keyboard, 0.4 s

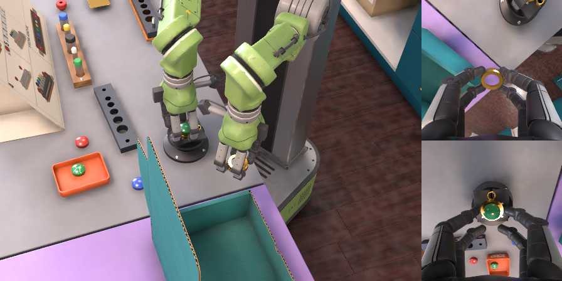R -35 991 847, 0 100 0, 33 0 -95, 41, tips 18 -28 147, 18 29 147, -18 19 144, -18 -19 144. L 87 941 718, 0 100 0, 48 0 88, 23, tips 18 20 146, 18 -19 146, -18 -18 145, -18 19 146. Base. Camera 1056, 3 77 63, 100 -4 0

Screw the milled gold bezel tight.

R> a6 r27 w2 z11 thumb 0 -3 0 middle 0 7 1 ring 0 -7 1 L> x16
